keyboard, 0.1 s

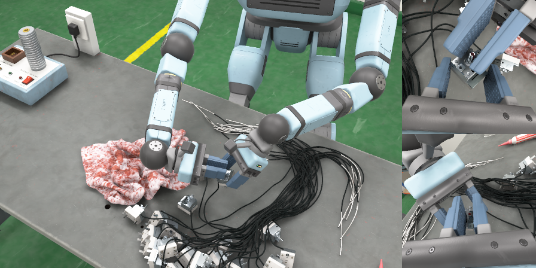R 16 913 792, 97 20 -15, -18 18 -97, 15. L 36 954 808, -65 73 -21, -36 -4 93, 53. Camera 1041, -3 70 71, 100 4 0

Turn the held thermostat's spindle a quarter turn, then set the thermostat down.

R> a2 z5 L> x10
